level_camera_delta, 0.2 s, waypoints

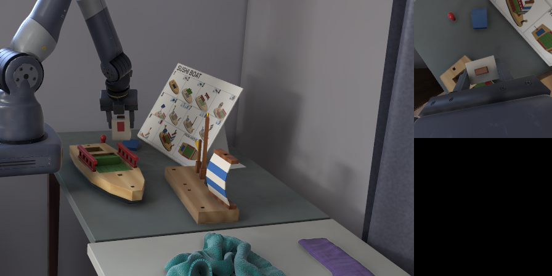R -224 557 1997, 4 89 46, 99 -8 6, 54. Base. Camera 689, 2 28 96, 100 -8 0

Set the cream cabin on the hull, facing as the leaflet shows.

R475495495503468498490 B500500500
